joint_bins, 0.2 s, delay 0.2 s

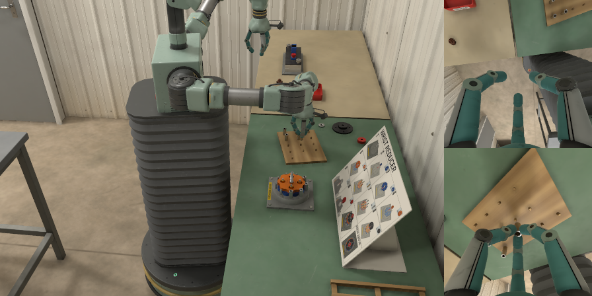R joints 92 16 -106 90 -115 88 26, 510 -39 941, 0 0 -100, -93 -37 0, 8, tips 0 -12 146, 10 6 147, -12 6 146. L joints 142 52 -118 125 -90 104 -46, 355 253 1195, 0 0 -100, 23 -97 0, 45, tips 0 31 147, 27 -15 147, -27 -15 147. Torso joints 427. Base. Camera 169 -1531 1965, 0 81 -59, 100 -3 -4

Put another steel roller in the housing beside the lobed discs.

136 152 123 148 129 127 123 0 128 128 128 128 128 128 128 128 128 129 128 128 128 128 129 127 81 128 128 128 128 128 128 128 128 128 127 128 128 128
